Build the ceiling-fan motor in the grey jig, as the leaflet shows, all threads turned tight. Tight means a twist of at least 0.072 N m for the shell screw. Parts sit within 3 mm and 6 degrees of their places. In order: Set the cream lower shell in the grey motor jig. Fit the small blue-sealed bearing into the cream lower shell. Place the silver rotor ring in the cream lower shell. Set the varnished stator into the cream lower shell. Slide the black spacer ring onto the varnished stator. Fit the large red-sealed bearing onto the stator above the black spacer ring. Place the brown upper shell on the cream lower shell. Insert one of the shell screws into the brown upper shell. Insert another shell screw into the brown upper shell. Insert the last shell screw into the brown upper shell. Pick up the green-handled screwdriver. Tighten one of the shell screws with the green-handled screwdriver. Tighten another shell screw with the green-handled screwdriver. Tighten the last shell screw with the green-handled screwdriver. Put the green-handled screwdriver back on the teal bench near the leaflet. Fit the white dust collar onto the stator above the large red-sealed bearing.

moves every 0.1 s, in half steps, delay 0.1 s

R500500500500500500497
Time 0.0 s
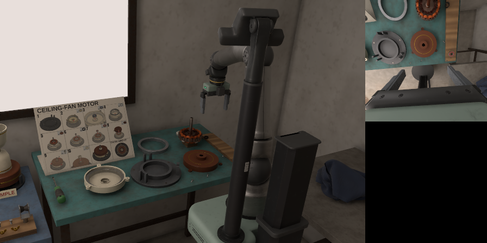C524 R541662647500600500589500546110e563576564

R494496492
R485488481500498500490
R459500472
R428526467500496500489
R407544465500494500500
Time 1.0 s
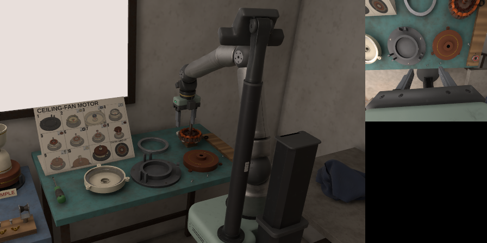C524 R507676632501600500585499553064e555577565

R395550458499492503500
R397550460501494502489
R398550459500494500500
R397550460500494500489
R397550460501492502500
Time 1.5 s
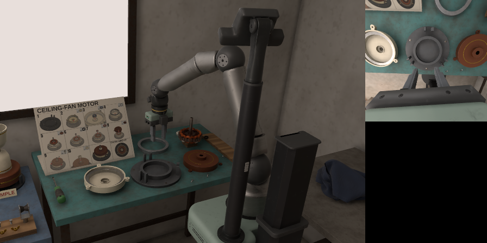C524 R479690620501600500581500558032e542583573

R398550459501492502489
R398550459500494500500
R398550459498494501490
R398550459499492503500
R399548460501492502490
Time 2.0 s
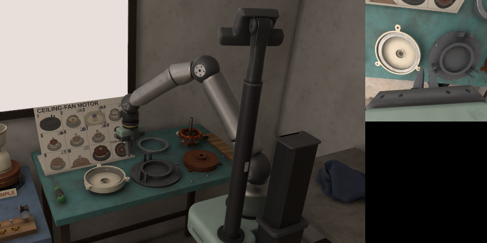C524 R450704609500600499577500564010e522595579

R406544463500494500500
R420540468500496500500
R442534477501496502500
R466532487
R485522496
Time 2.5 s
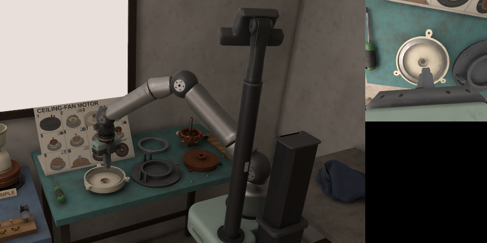C524 R429715600500600500574500567000e504609578

hold
hold
R500500500
hold
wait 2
R499514498
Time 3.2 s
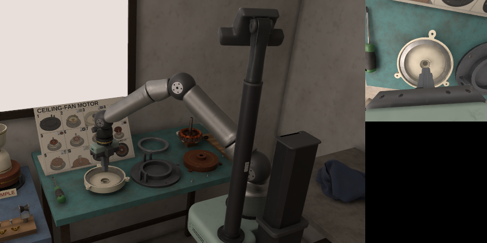C524 R428717600500600500574500567000e502612578

R499530498
R498542497
R499544496
R498542497
R500534500
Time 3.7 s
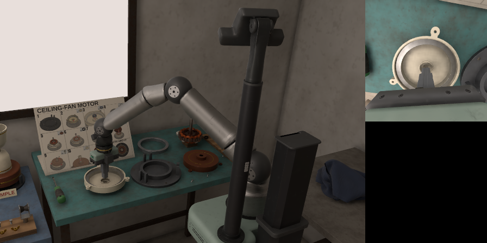C524 R427726599500600500574500567000e499616579

R500524500
R500514500498500501530
R500508500
hold
hold
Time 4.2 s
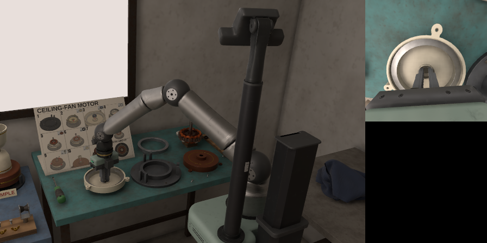C524 R427731600500600499574501567013e498619580

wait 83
R502500499
R509484496
R517466493
R527442493
R538430495
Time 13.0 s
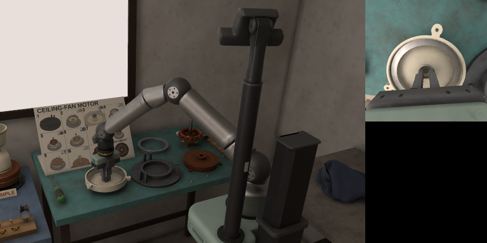C524 R429728599500600499574501567014e500615579

R552432505
R564444519500498500500
R574460536
R579474550
R582486558502498499500e555472523
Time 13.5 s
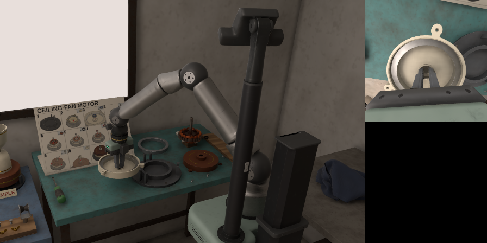C524 R445713602499600500573501568014e514600578

R583492559
R583492559500498500500
R580492559
R579502557499498498500
R574514554
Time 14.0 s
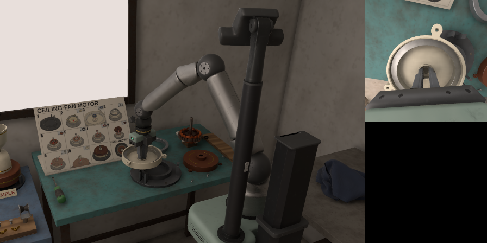C524 R467711618499600500572501569014e528594584

R555536540
R533552523
R514550510
R505536504
R501516502
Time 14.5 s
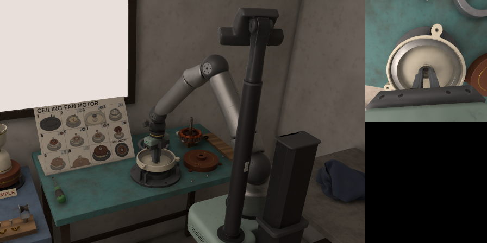C524 R480721627500600499572500570014e531597591

R500504500
hold
hold
hold
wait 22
R500500500
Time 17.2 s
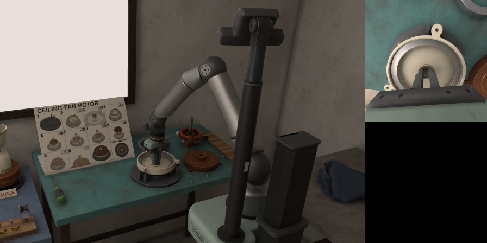C524 R480724627500600500572500570014e530598592

R502504499
R502506499
R502508499
R499508498
R499508498
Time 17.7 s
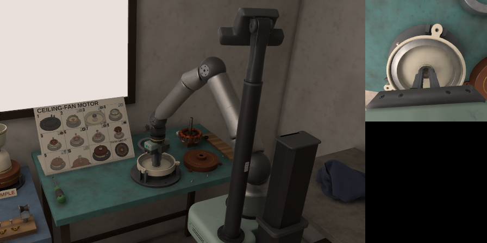C524 R480726627500600500572500570014e529599592

R500508500
R500508500
R500504500
R500502500
hold
hold
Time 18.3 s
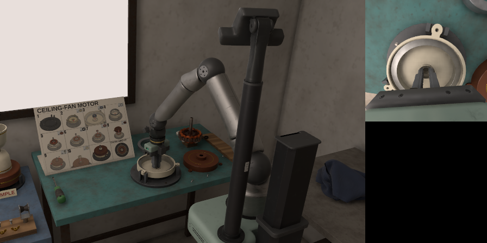C524 R480728627500600500572500570014e528600593

hold
hold
R500502500501500502486
hold
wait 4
R505480507
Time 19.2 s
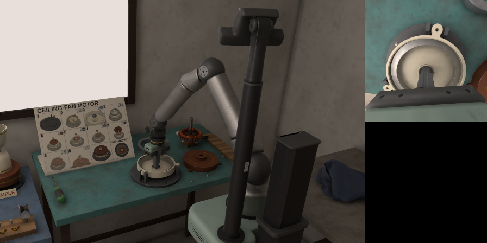C524 R480728627499600500572501570000e528600593

R511460516503500501510
R526444541506500505508
R541438566508500509500
R551432581511500509500
R551430584512500511509
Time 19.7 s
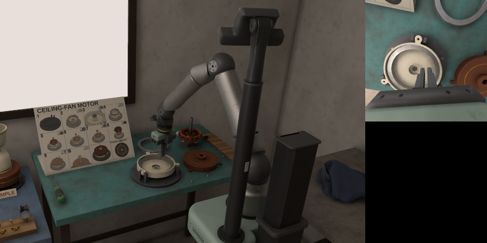C524 R487715638495600505572500570006e537595591

R551428584512502511500
R553430587512502511504
R553434587512500511500
R555438591514500513506
R559448595514502513500
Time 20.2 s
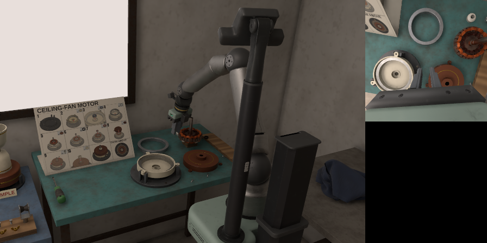C524 R501696662484597517572499569026e552589590

R561460599514502513506
R562476603514500513500
R565488604515500514505
R565502604515502514500
R565510604515502514506
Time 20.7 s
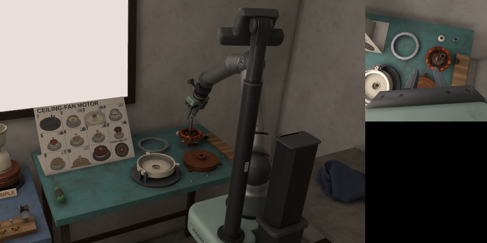C524 R519688690473592530573500569037e565592597

R562520603515500514500
R562526600515500514505
R556534598514502513500
R543540594512502511500
R520550581511500509500
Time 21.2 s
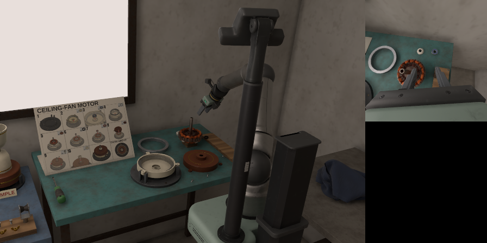C524 R535695717462583541573500568048e580608612

R501558568507500507500
R480564553
R468568544
R463568538
R466564536
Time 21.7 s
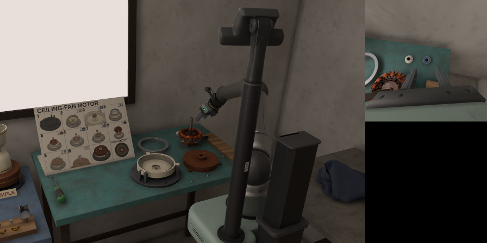C524 R533711734459580544573500568048e580629626

R473550528
R479536519
R490518510
hold
hold
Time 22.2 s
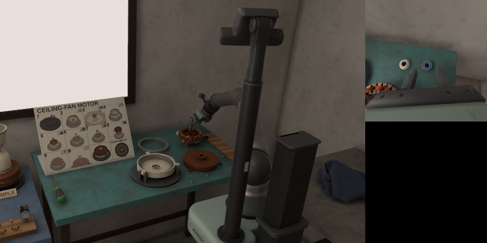C524 R528722739459580544573500568048e573643631

hold
hold
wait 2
R495512506
R489524515503502501500
R484534519
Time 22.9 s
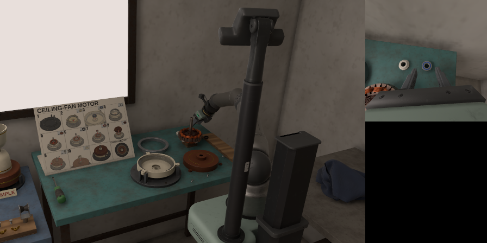C524 R527723740459580545573500568048e572644631

R484534519
R486532519
R487528516
R491518511
R492512506
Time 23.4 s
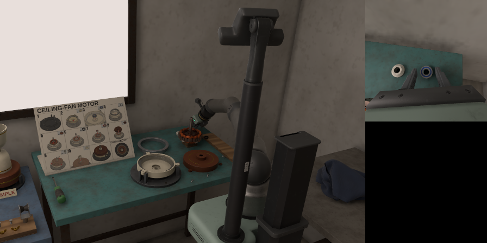C524 R523731745459579545574500567048e566657634

hold
hold
R501500502500500500460
R501500502500500500460
R500500500500500500467
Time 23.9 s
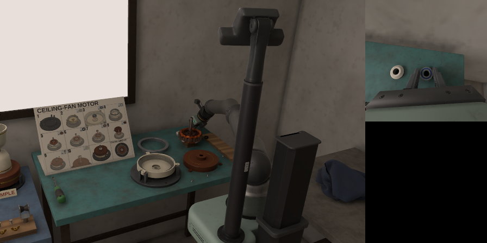C524 R522732746459579545574499567033e565660634

hold
hold
hold
R500478500
R500452500
R498428494
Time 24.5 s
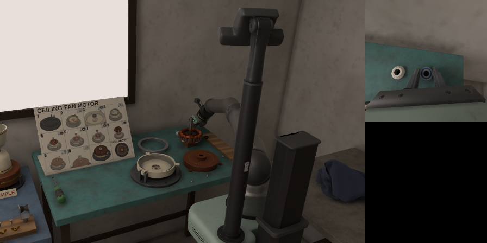C524 R522729746459579546574499567033e565659634

R494418485
R488414465
R479422442
R469434417
R464446399
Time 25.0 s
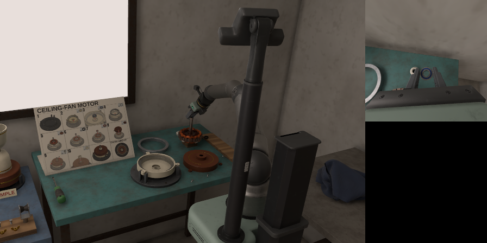C524 R519708736459579546574499567033e568635629

R461452391
R459456388
R456464387
R455472385498498501500
R455482383
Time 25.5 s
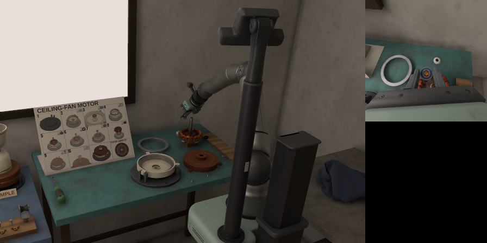C524 R508696706459579546574499567033e568606611

R457492382
R455504383
R456516384
R457528386
R459538388
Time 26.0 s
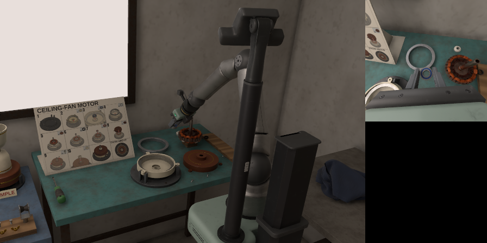C524 R496696674459579546574500568033e561590594

R459548392
R461554395
R461554395
R463554397
R465550407
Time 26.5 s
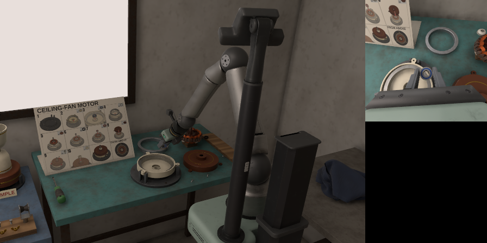C524 R485710644458579545574500568033e547587586

R471544423
R481538448
R489532471
R496518488498500501500
hold
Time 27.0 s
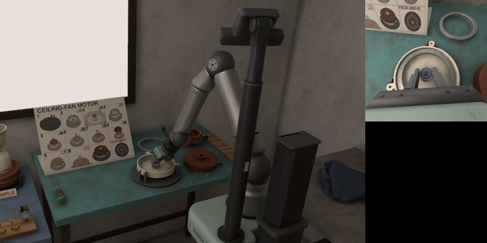C524 R479721629459579545574500568033e535591585

hold
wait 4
R500502500
R500506500502500499500
R500508500
R500508500
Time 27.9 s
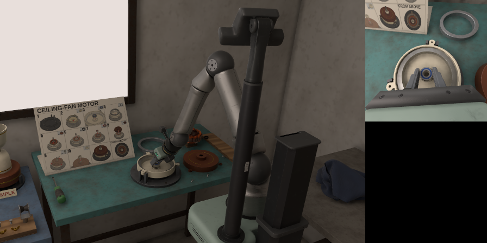C524 R479721629459579545574500568033e535592585

R500510500
R500510500
R500508500
R500510500
hold
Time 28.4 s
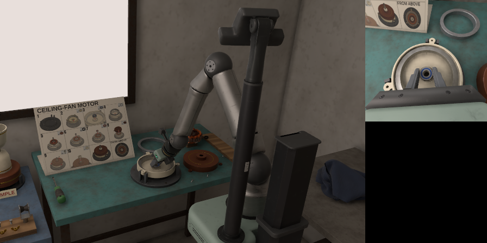C524 R479723629459579546574500568033e534593587

R500500500
hold
hold
hold
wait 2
R500500500500500500512
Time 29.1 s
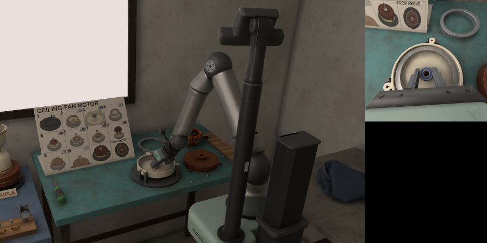C524 R479723629459579546574500568033e533593587

hold
hold
hold
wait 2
R502492499494500495500
R502484499486500487477
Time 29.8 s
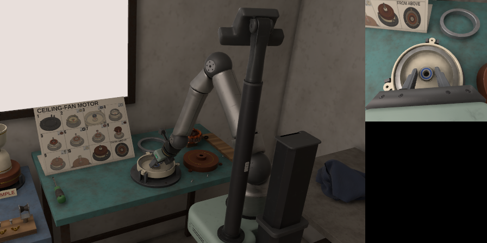C524 R479723628459579545574500567045e533593587

R502490499478500479500
R502500499472500473500
R498502497468500471500
R499500496467500470500e431518453
R504500495462500466500
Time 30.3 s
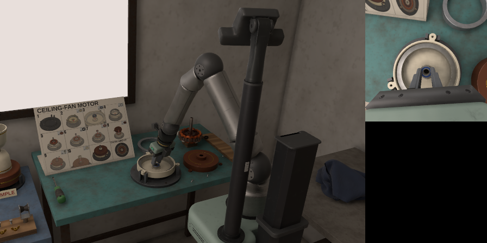C524 R479722628478595523573500568022e524591574

R509502496462502463500
R505508497475502474500
R503516498486500487500
R504518499
R499520498499500498500
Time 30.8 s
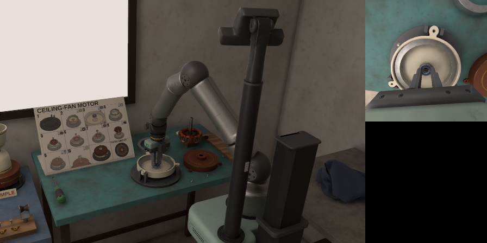C524 R480724627500600500574500568022e512599573

R499526498
R499532498
R499534498
R499536498
hold
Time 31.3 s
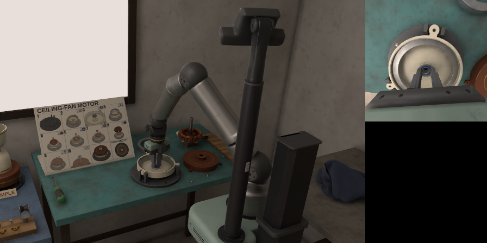C524 R480725627500600500574500567022e511600575

hold
R497502502500500500500
hold
hold
hold
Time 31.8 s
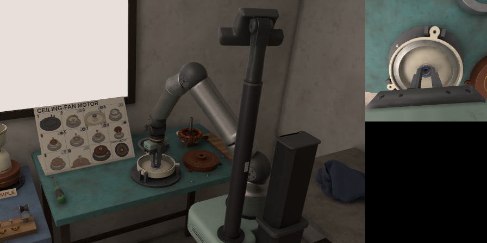C524 R480725628500600500574500568022e511600575

hold
R498484508500500500503
R499466523500500500514
R494456555
R490456587500500500514
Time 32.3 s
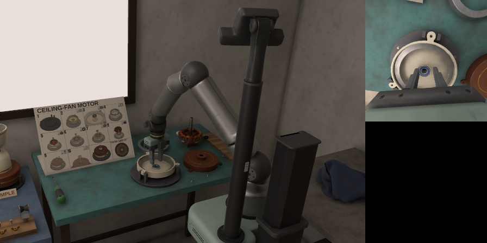C524 R480720631500600500574500568036e512599575

R486458607
R488462613501500502515
R487476618
R487494621500500500514
R486514620
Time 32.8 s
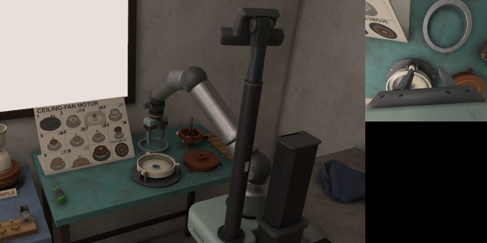C524 R476711662500600500574500567078e513608588

R485528615501500502509
R487532601
R489530583503500501500
R492530555
R494528531
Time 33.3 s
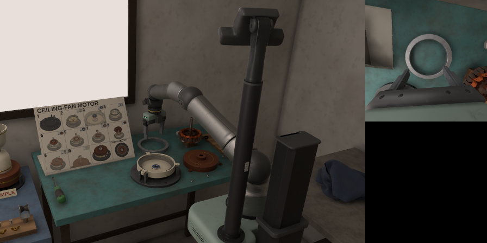C524 R473718688500600500574500567088e513635609

R496516512
R499506503501500502503
hold
hold
hold
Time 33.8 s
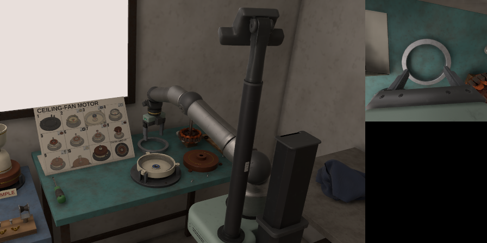C524 R473721691500600500574500568091e513641612

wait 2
R498514501
R499528503499500498500
R499540503
R498542501
R500538500
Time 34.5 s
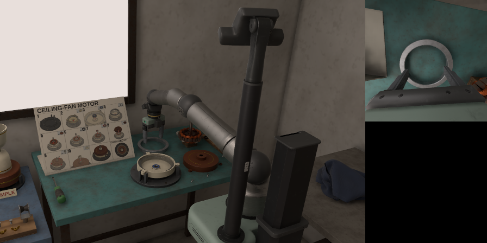C524 R473727691500600500574500568091e513645613

R500532500
R500524500
R500516500500500500519
hold
R500502500
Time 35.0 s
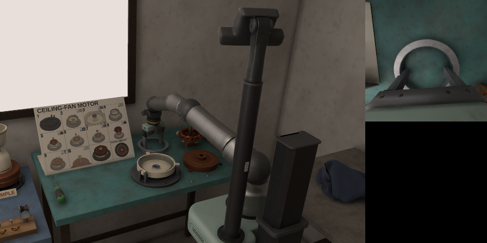C524 R473734691500600500574500568098e512650614

hold
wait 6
R504484492
R509464484e492450479
R514436478
R518424470
